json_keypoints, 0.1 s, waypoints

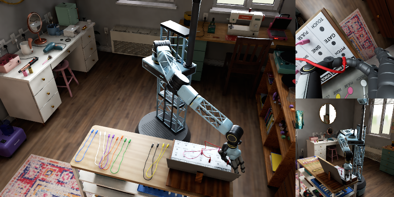R 202 890 85, -4 6 -100, 2 100 6, 5, tips 0 -17 157, 30 95 177, 0 12 159, -30 95 177. Base. Camera 1189 1318 1410, -46 -62 -63, -80 60 0
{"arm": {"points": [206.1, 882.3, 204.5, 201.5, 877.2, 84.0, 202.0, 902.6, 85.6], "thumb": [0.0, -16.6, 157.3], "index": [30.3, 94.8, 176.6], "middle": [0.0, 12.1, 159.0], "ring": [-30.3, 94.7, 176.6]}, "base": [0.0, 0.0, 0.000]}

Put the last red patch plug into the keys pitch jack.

{"arm": {"points": [203.2, 880.1, 196.9, 199.0, 878.7, 76.6, 199.5, 898.6, 78.0], "thumb": [0.0, 2.5, 144.9], "index": [30.3, 94.7, 176.6], "middle": [0.0, -16.8, 139.0], "ring": [-30.3, 94.7, 176.7]}, "base": [-0.3, 0.0, -0.001]}
